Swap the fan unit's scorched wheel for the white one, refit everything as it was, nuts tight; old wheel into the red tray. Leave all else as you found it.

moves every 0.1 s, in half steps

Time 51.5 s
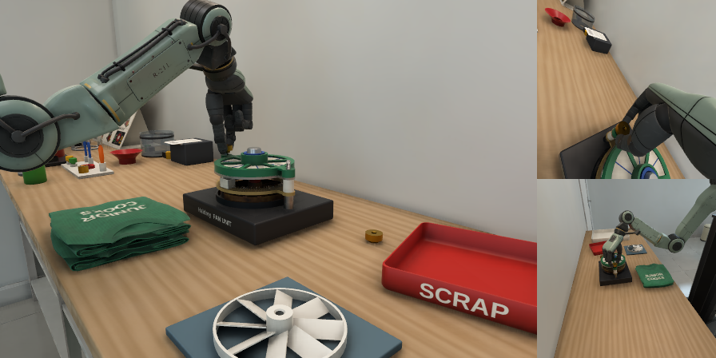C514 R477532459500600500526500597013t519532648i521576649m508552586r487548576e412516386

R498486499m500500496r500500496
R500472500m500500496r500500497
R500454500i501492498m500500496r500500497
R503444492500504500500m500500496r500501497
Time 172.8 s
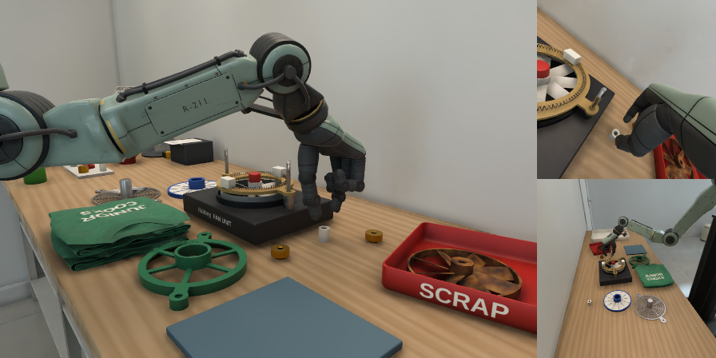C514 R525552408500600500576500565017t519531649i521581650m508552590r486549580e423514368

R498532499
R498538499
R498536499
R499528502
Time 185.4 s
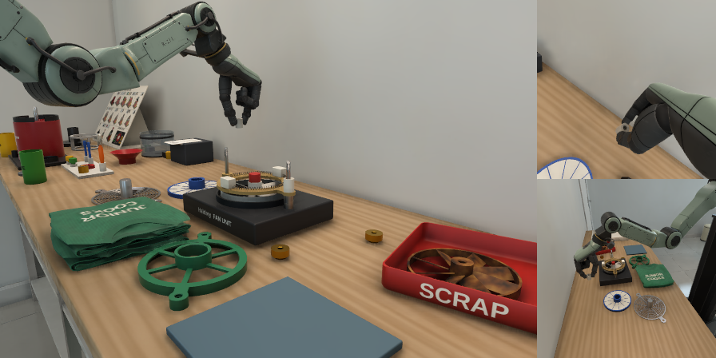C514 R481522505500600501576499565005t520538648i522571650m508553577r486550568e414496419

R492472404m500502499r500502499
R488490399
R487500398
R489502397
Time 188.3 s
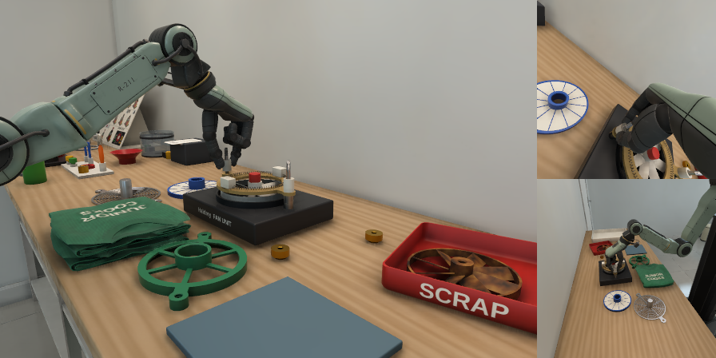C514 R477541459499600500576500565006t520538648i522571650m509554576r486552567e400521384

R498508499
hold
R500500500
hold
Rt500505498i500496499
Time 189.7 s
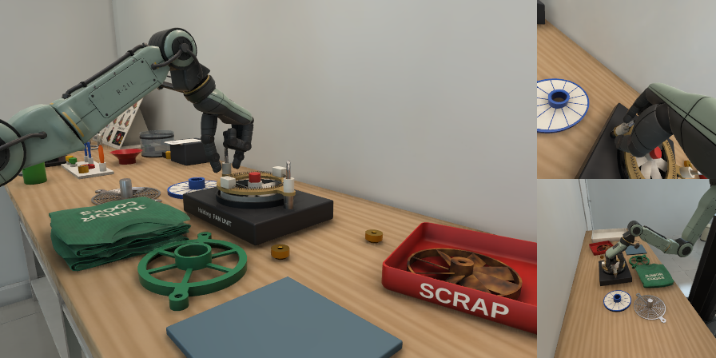C514 R477543459500600500576500565018t520530649i520580650m509554579r487550571e400521384

R500472500m500499504r500498507
R500450500m499500507r500500505
R497432500m499500503r500500504
R485420506500496500500
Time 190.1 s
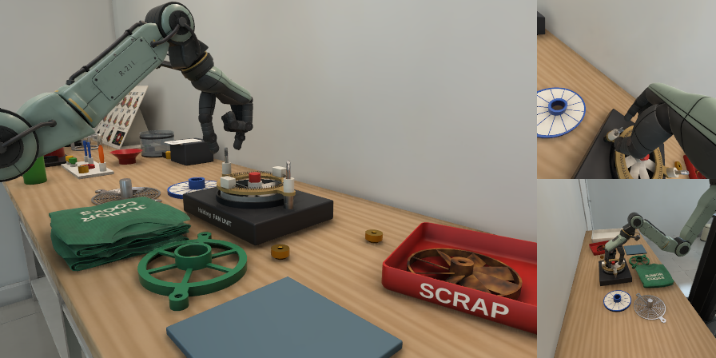C514 R477530459500600501576500565023t520527649i520586650m508552586r487548579e403519386

R467422512500492500500m500500503
R437452522499490502500
R411484532499488502500
R400500536499486502500
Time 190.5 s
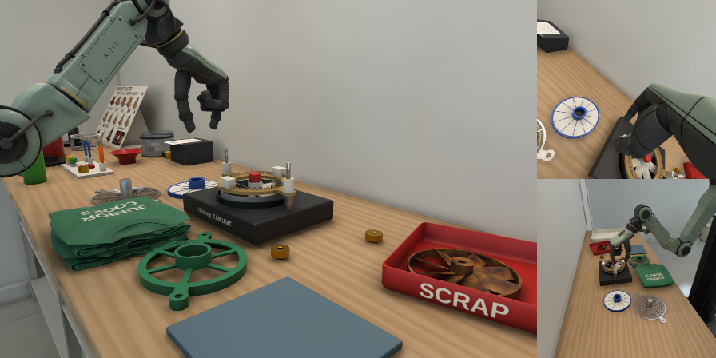C514 R461521464500600500571500571023t520527649i520586650m508552589r487548580e401519390

R400502536500486500500
R400502536500488500500
R402500534499488502500
R402500534499486502500
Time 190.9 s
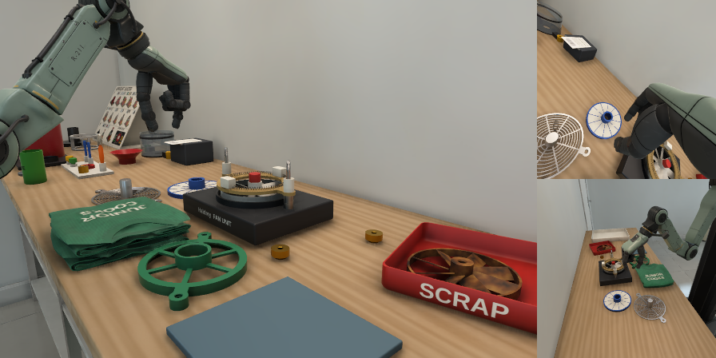C514 R442521470501600500564500577023t520527649i520586650m508552589r487548580e391521391

R403502536500486503500
R403510536500488503500
R408524532500488500500
R426552526500486500500
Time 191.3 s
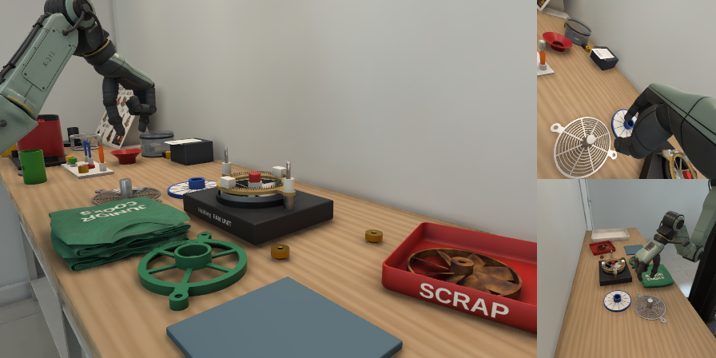C514 R418525478501600500555500583023t520527649i520586650m508552589r487548580e383523390

R447576519500488503500
R471590510500490503500
R493592502502494501500
R500574500
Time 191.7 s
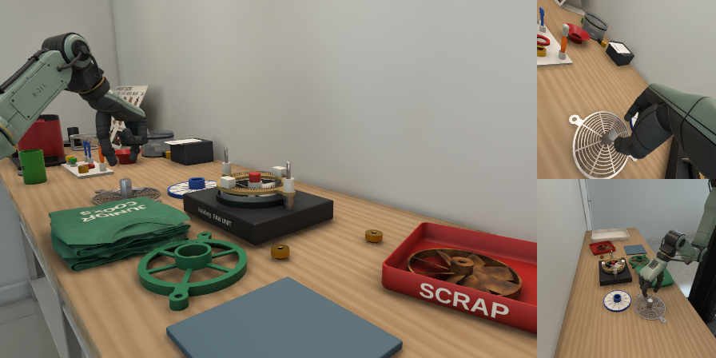C514 R412544480500600499550501587023t520527649i520586650m508552589r487548580e378526381

R501548498
R501522498
hold
hold
hold
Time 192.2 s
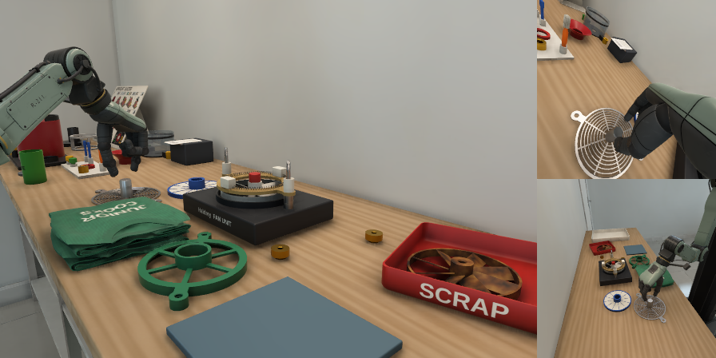C514 R412549480500600500550500587023t520527649i520586650m508552589r487548580e377527377

R500518500500498500500
R500534500
R500540497
R501536498
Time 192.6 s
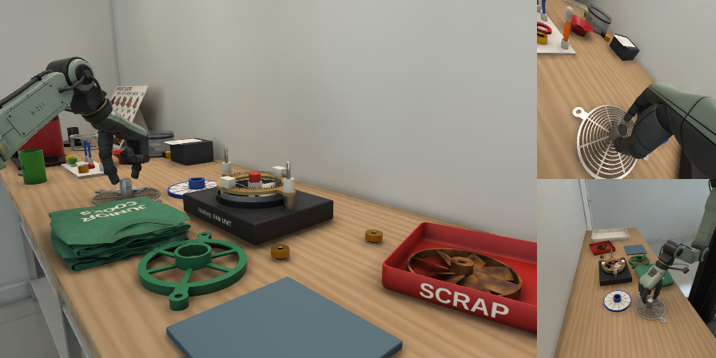C514 R412554480500600500549500587023t520527649i520586650m508552589r487548580e376528375

R500530500500498500500
R500518500
R500508500
R500502500
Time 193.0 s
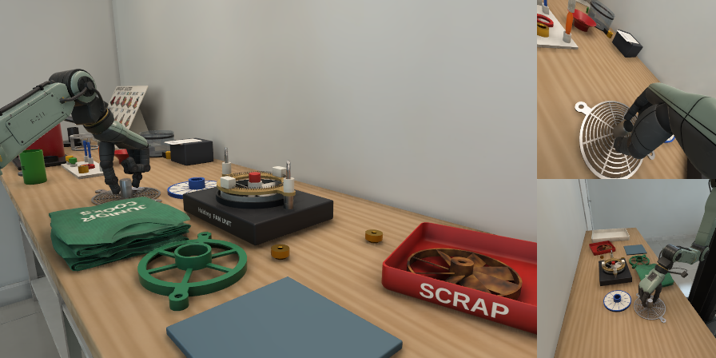C514 R412559480500600500548500587023t520527649i520586650m508552589r487548580e376528374

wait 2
Rt500503500i500497500
Rt499505500i500495500
hold
Rt500504500i501495500
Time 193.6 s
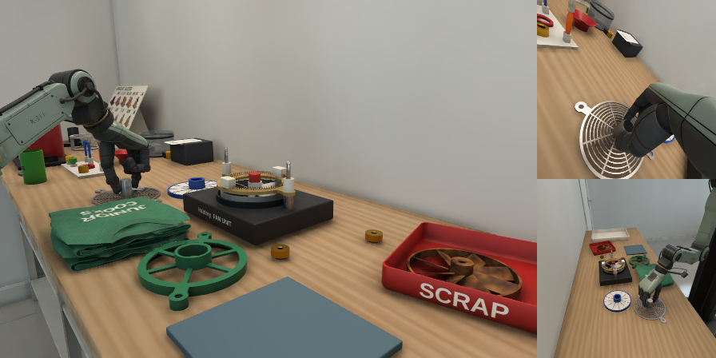C514 R412559480500600500548500587017t519531649i520582650m508552589r487548580e376528374

Rt500504500i500495500
Ri500495500
Rt500504500i500495500
Rt500501500i500499500
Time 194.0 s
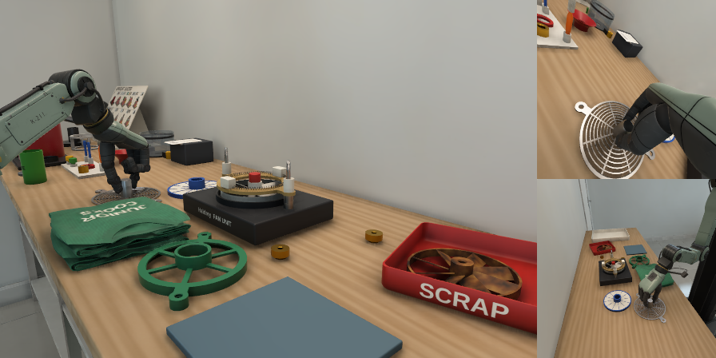C514 R412559480500600500548500587013t519533649i520578651m508552589r487548580e376528374

Rt501505499i501494499m500500499r500500499
Rt501510497i502490497m500500496r500500496
Rt501512496i502487496
Rt501512497m500500496r500500496
R500490500t501513497i502487497m500500496r500500497
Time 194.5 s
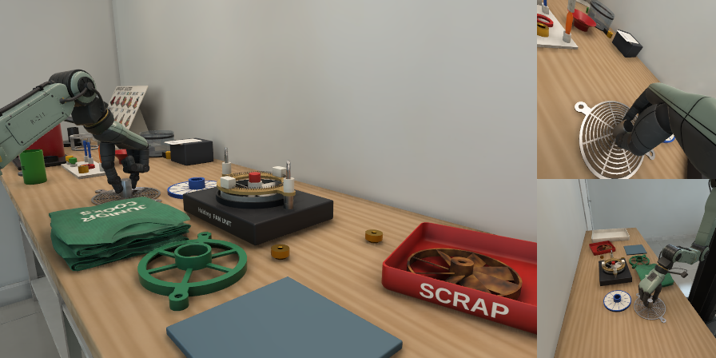C514 R412559480500600500548500587011t520534648i521576650m508552584r487548575e376528374

R500474500m500500496r500500497
R500450500m500500496r500501497
R500424500
R500408500i501487496m500500496r500501497
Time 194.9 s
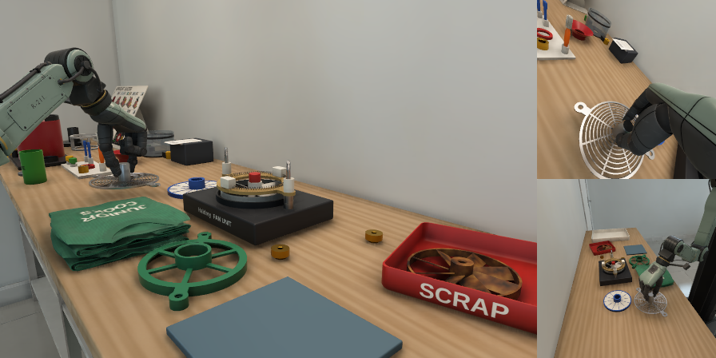C514 R412546480500600500548500587011t520535648i521576650m508553580r487549572e377527377

R500400500
R505396497500504500500m500501497r500501497
R517396491500508500500
R536412480497510500500
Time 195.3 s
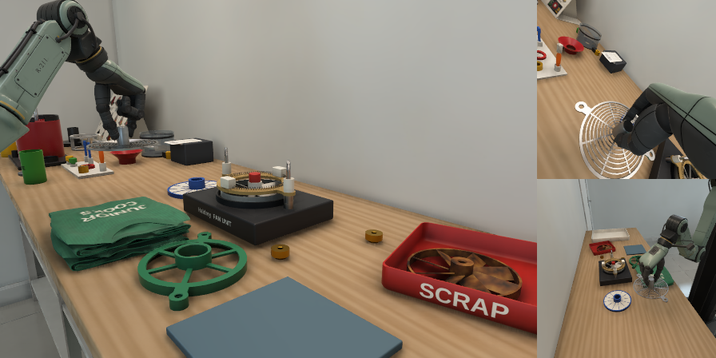C514 R415524479500600501552499585011t520534648i521576650m508554577r487550568e381524388

R560434469497510500500m500501499r500501499
R578458460500510500500
R590480454500510500500
R592494451499510502500
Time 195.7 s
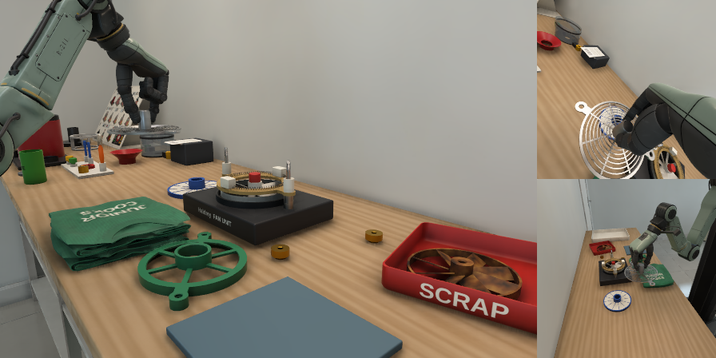C514 R433517470500600500558500581012t520534648i521576650m508554576r486551568e389522391

R591498452500510500500
R591498452498510499500
R591498452498510499500
R590498451498510499500
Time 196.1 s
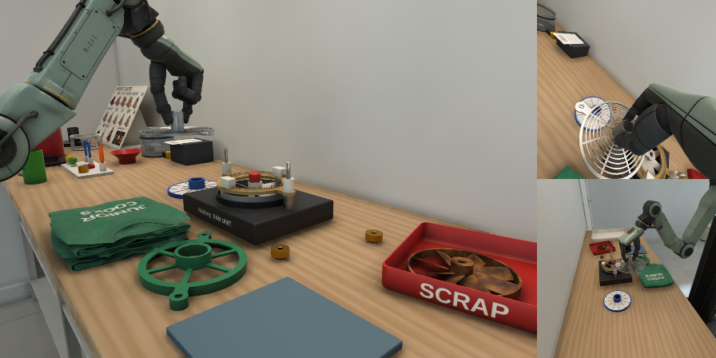C514 R451517461499600500564500577012t520534648i521576650m508554576r486551568e397521389

R590498451498510499500
R591498452501510498500
R591498452501512498500
R591498452498512499500
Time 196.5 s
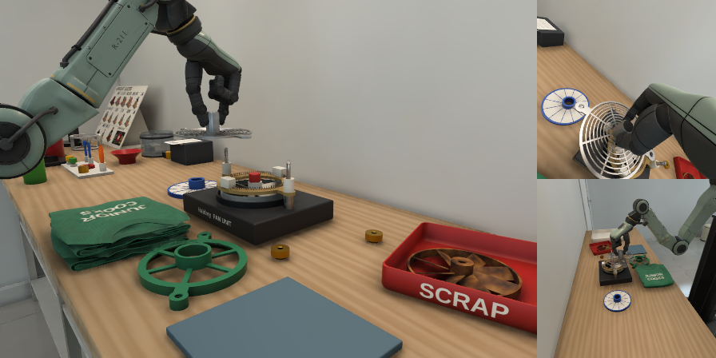C514 R475517449499600500570501571012t520534648i521576650m508554576r486551568e406518386

R588498453498510499500
R583504456501508498500
R570516463501508498500
R545524475500508497500
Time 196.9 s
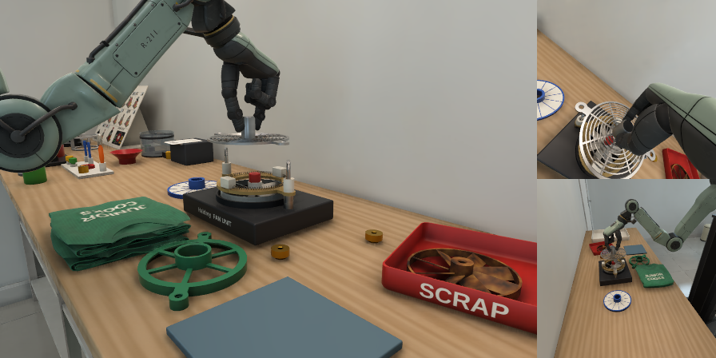C514 R492519441499600500575501566012t519534648i521576650m508554576r486551568e415515384

R519526489
R501520498
hold
hold
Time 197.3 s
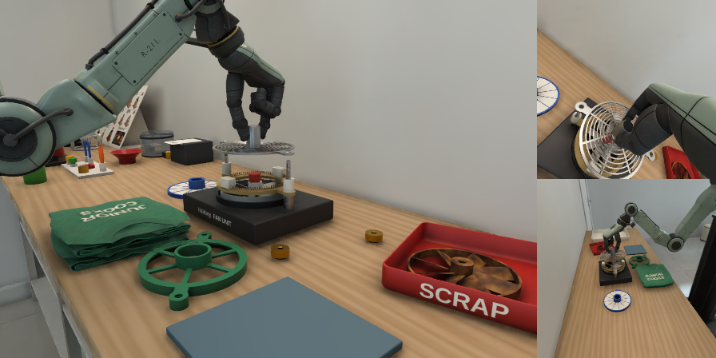C514 R493523440500600500576500565012t520534648i521576650m508554576r486551568e413516382

R500498500500502500500
hold
hold
R500506500501498498500
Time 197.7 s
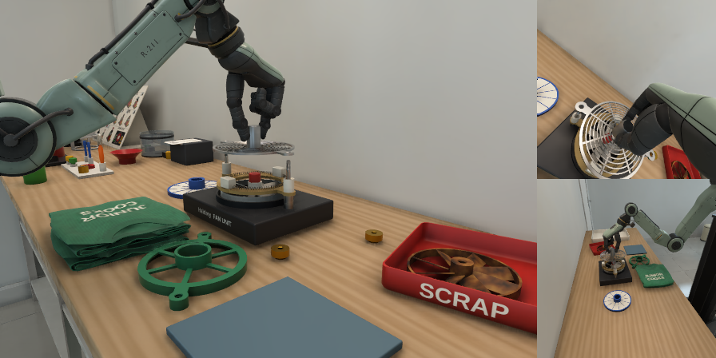C514 R493523440500600500576500565012t520534648i521576650m508554576r486551568e413516382

R500512500
R500516497501498498500
R498514499
R500514500
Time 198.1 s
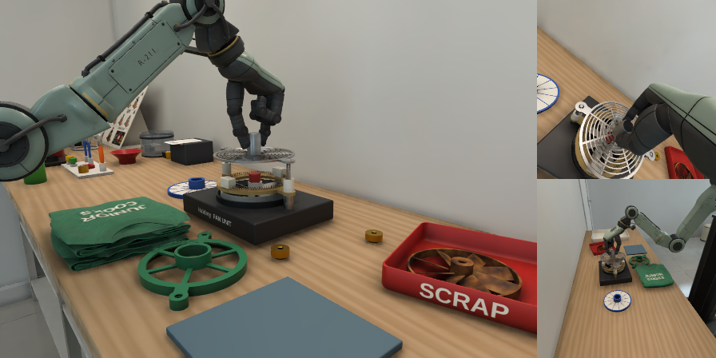C514 R493527440501600501575499566012t520534648i521576650m508554576r486551568e411518381

R500512500
R500508500
hold
hold
hold
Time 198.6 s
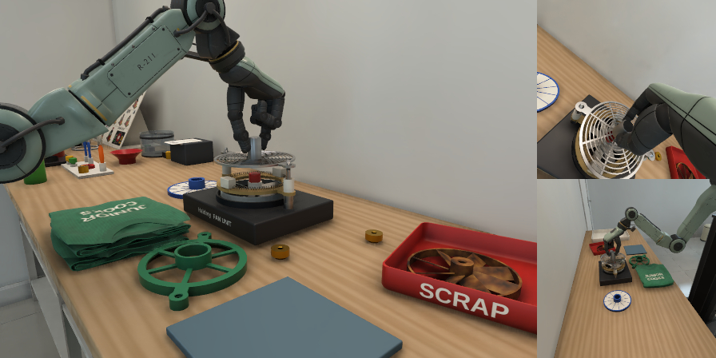C514 R493529440501600501575499566012t520534648i521576650m508554576r486551568e411518380

R497512500
R497526500
R500526500
R500516500
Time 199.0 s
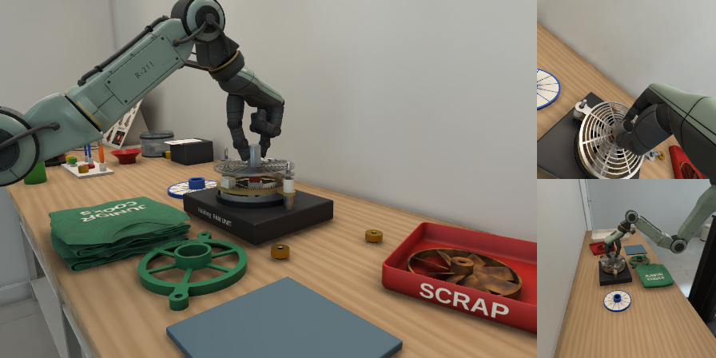C514 R493533440501600501575499566012t520534648i521576650m508554576r486551568e409519379

hold
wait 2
R500500500t501510498i501490497
R500502500t500503499i500497499
Rt500499500i500501500
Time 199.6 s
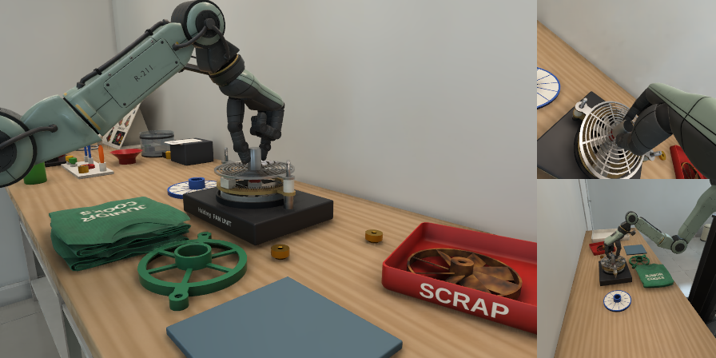C514 R493534440501600501575499566013t519534648i521577650m508554576r486551568e408519379

R500500500
R500498500t500499500
R500496500t500499500i500501500
R500486500t500497500i499503500
R500470500t500493500i499508500m500498503r500499503
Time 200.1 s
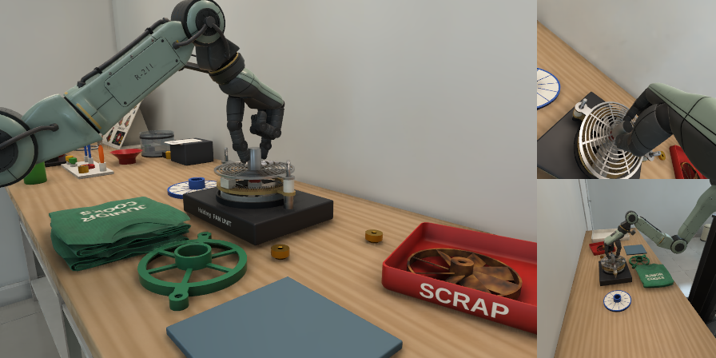C514 R493533440501600501575499566016t519532649i520579650m508554576r486551568e409519379

R499446502t500491500i499510499m500499504r500498507
R494430508t500490500i499510499m500498509r500497508
R473442537i500507500m500499509r500498507
R451466568t500497500m500500507r500499505
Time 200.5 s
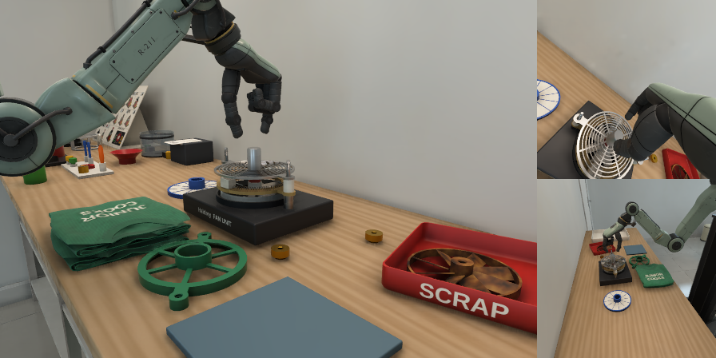C514 R491520443501600501575498566031t519521649i519591650m508552584r487548576e413516384

R439486584m500501505
R435496589499502502500r500500502
R435500589
R436500587
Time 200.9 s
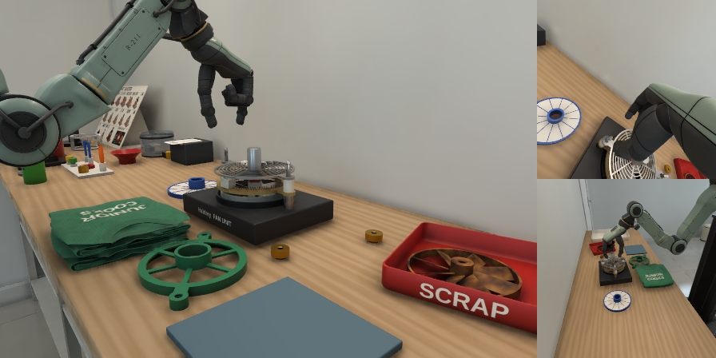C514 R476518462501600500576499565033t519520649i520592650m508553589r487548579e408515393

R436500587
R436504587500500500500
R437516586
R442534579
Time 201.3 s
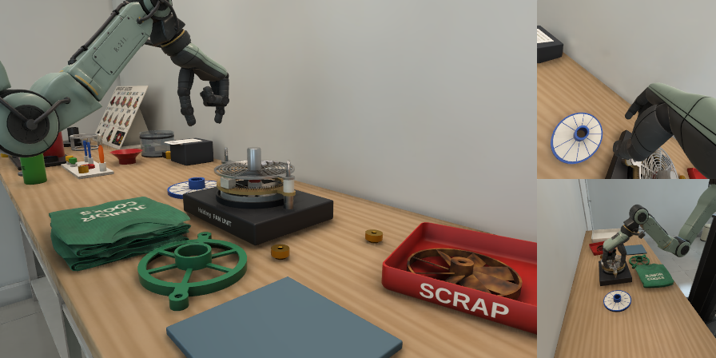C514 R461520481501600500576500565033t519520649i520592650m508553589r487548579e401514402

R456562562
R471586540
R485600519502502501500
R496598505
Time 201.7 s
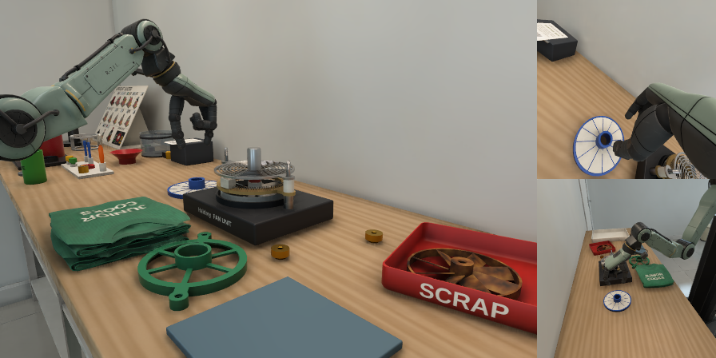C514 R454537492500600499576500564033t519520649i520592650m508553589r487548579e395516401

R501578498
R502552497
R502526497
hold
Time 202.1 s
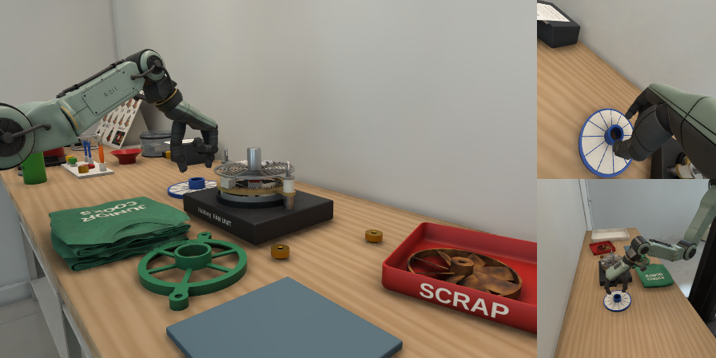C514 R454550492500600500577500564033t519520649i520592650m508553589r487548579e393518397

hold
hold
R500516500
R500532500
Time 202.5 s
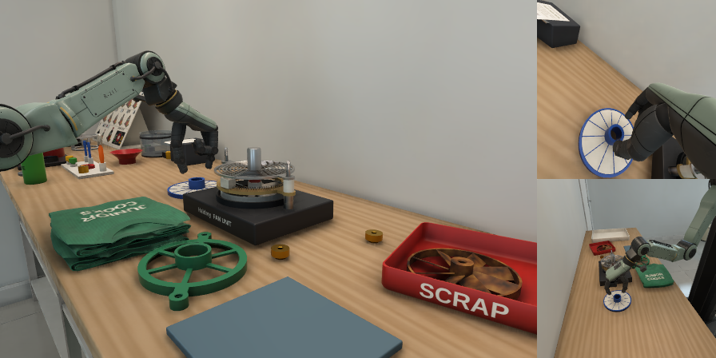C514 R454550491500600500577500564033t519520649i520592650m508553589r487548579e393519397

R501538498
R501536498
R500530500
R500520500
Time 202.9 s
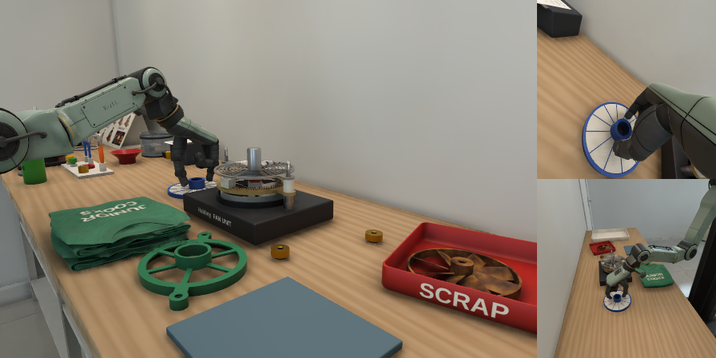C514 R454559491500600500577500564033t519520649i520592650m508553589r487548579e392519395

hold
R498502499
hold
hold
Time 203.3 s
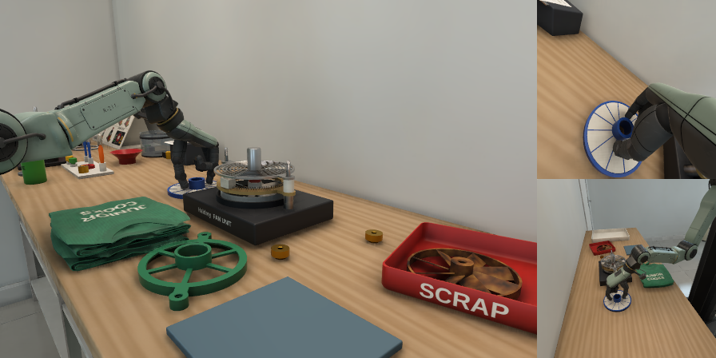C514 R454560491500600500577500564033t519520649i520592650m508553589r487548579e392520395

Rt501502500i500498500
Rt501505500i500494500
Rt500509500i500491500
Rt500511500i501489500
Rt500511500i501489500
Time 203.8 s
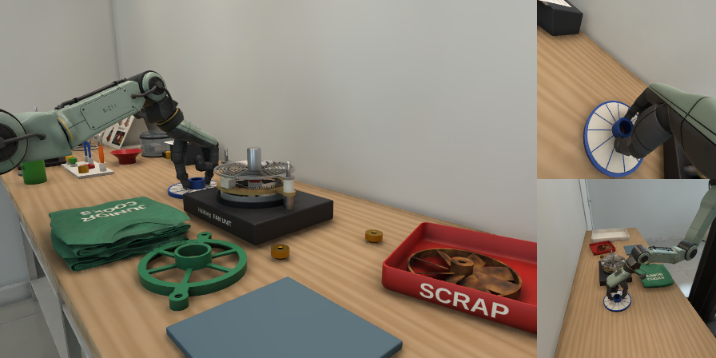C514 R454560491500600500577500564023t519527649i520585650m508553589r487548579e392520395

Rt500500499i500497499
Rt501503499i501493498m500500498r500501498
Rt501507498i501490497m500500496r500500496
R500496500t501509498i501492498
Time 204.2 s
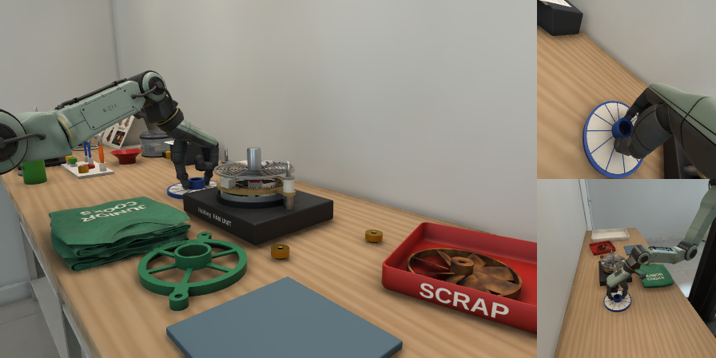C514 R454560491500600500577500564023t520526649i520583650m508553587r487549578e392520395

R500482500t501511498i501491498m500500496r500500496
R500464500m500500496r500500497
R500440500m500500496r500500497
R500418500m500500496r500501497
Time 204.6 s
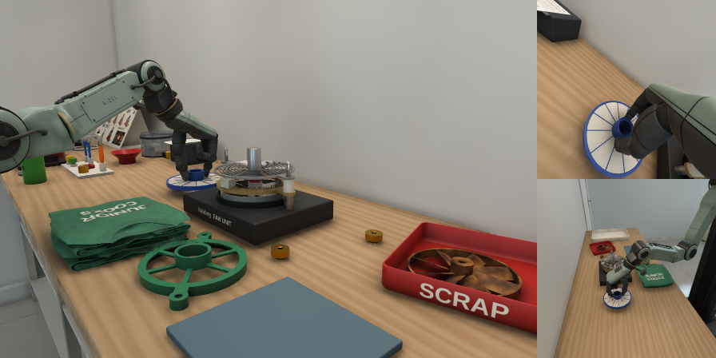C514 R454553491500600500577500564022t520527648i520583650m508553582r487548573e392519396

R502402501
R503398500t500509499m500500496r500501497
R505398494
R511400483m500501497r500501497
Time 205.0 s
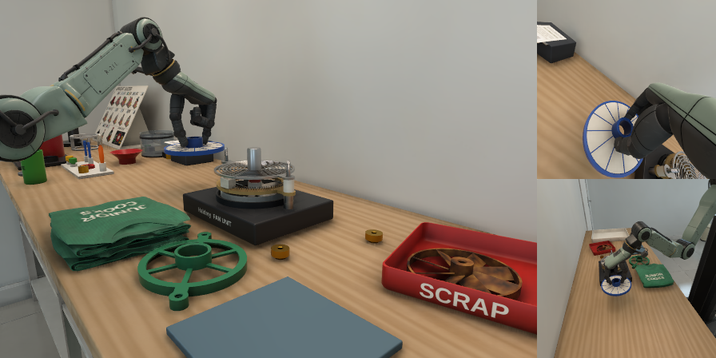C514 R454531491500600501577499564022t519527649i520583650m508553578r487550570e396515402

R527414463
R543432442
R554460428t501510498m500500499r500502499
R560482420
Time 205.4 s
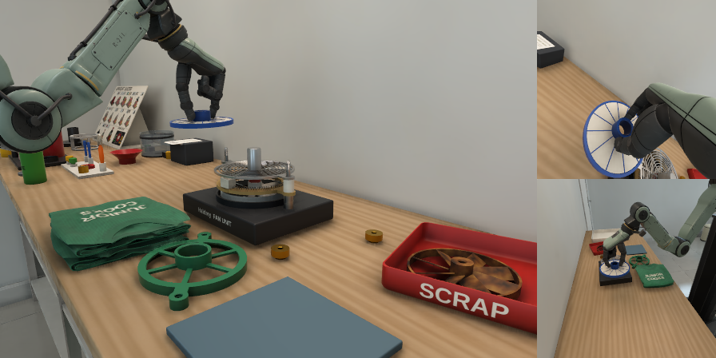C514 R463516479500600501577499564023t519527649i520583650m508554576r487551568e403513402

R560494417
R560498417
R560500417
R561500416
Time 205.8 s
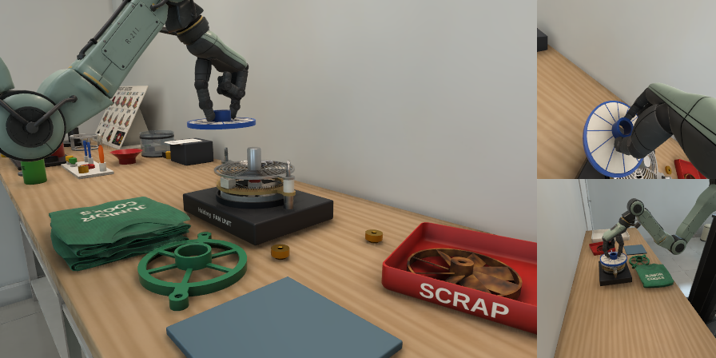C514 R477515461500600500577500564022t519527649i520583650m508554576r487552567e409514394

R561500416
R559502419
R552512431498500499500
R541522445
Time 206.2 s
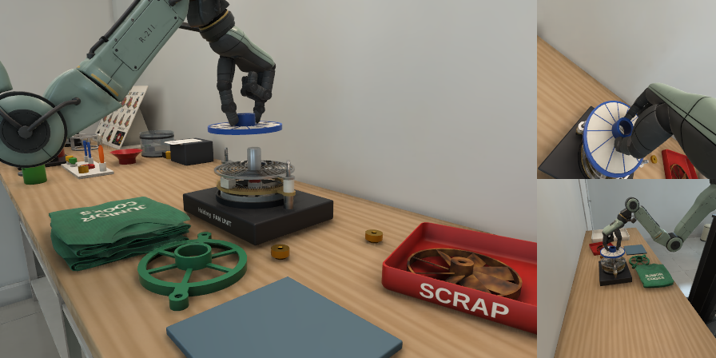C514 R490516444500600500576500564022t519527649i520583650m508554576r487552567e415514386

R522528469
R507526491
R500514500
hold
